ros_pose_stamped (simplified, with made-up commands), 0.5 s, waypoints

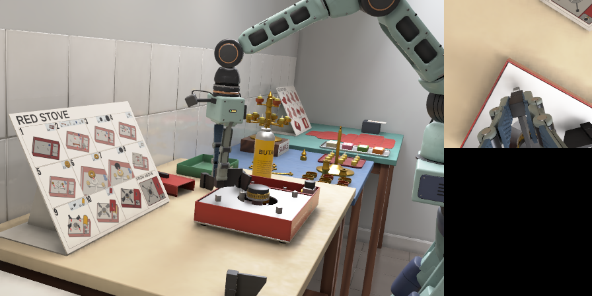R 538 281 957, 0 0 -100, 71 -71 0, 18. Base. Camera 110 1331 1236, 37 -91 -19, -92 -39 8
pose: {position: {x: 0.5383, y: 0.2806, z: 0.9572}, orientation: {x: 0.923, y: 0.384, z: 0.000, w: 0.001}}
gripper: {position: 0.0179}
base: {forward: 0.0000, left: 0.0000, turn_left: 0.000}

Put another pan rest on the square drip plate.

pose: {position: {x: 0.5366, y: 0.2814, z: 0.9517}, orientation: {x: 0.921, y: 0.391, z: -0.001, w: 0.000}}
gripper: {position: 0.0091}
base: {forward: 0.0000, left: 0.0001, turn_left: 0.000}
